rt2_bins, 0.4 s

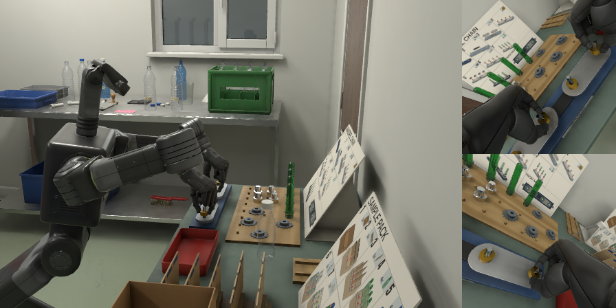R 409 -98 904, 0 0 -100, 90 -43 0, 10, tips 15 29 124, 17 62 126, 7 45 63, -11 43 56, -22 42 51. L 464 100 904, 0 0 -100, -82 58 0, 10, tips 16 -29 124, 15 -61 125, 7 -45 62, -10 -43 56, -22 -42 51. Base. Camera 310 -1473 1475, 13 95 -27, 99 -13 1

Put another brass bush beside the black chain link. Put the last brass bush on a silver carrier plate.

0 127 128 122 128 128 128 255 129 128 128 128 128 128 128 128 128 128 128 128 128 128 128 128 128 122 128 128 128 255 128 128 128 128 128 128 128 128 128 128 128 128 128 128 128 128 128 128
